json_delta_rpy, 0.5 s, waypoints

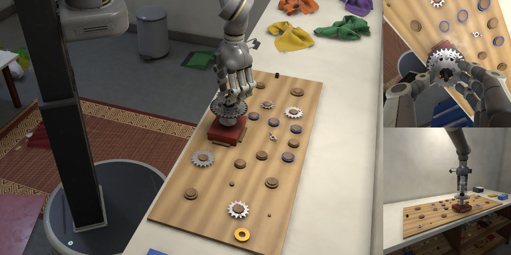R 437 -264 183, 0 0 -100, 27 -96 0, 55, tips 0 -39 176, 30 32 178, 0 39 178, -30 32 178. Base. Camera 23 -1267 924, 21 74 -64, 96 -28 -1

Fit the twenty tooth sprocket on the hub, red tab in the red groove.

{"arm": {"position": {"x": 0.0, "y": 0.4, "z": -8.4}, "rotation": {"roll": -0.2, "pitch": 0.0, "yaw": 0.0}, "grip": 0.27, "thumb": {"thumb_x": 0.0, "thumb_y": 12.8, "thumb_z": -2.8}, "index": {"index_x": 0.0, "index_y": -5.1, "index_z": -1.7}, "middle": {"middle_x": 0.0, "middle_y": -8.0, "middle_z": -1.0}, "ring": {"ring_x": 0.0, "ring_y": -4.3, "ring_z": -1.3}}}
